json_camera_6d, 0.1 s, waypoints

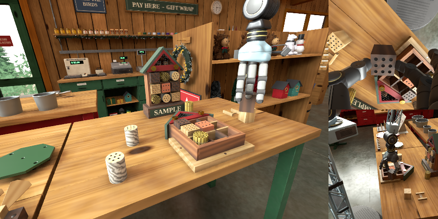R 322 -69 575, 4 95 31, -46 30 -84, 44, tips 0 -35 175, 30 98 175, 0 32 177, -30 99 174. Base. Camera 325, -5 -94 -33
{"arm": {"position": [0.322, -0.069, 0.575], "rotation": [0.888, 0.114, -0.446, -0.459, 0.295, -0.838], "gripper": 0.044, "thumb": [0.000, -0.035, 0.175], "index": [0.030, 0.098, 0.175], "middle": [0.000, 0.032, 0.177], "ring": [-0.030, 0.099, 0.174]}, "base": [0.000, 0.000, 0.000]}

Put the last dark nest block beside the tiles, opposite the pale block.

{"arm": {"position": [0.243, -0.059, 0.557], "rotation": [0.992, -0.086, 0.094, 0.116, 0.296, -0.948], "gripper": 0.030, "thumb": [0.000, -0.013, 0.169], "index": [0.030, 0.095, 0.176], "middle": [0.000, -0.001, 0.165], "ring": [-0.030, 0.095, 0.176]}, "base": [0.000, 0.000, 0.000]}
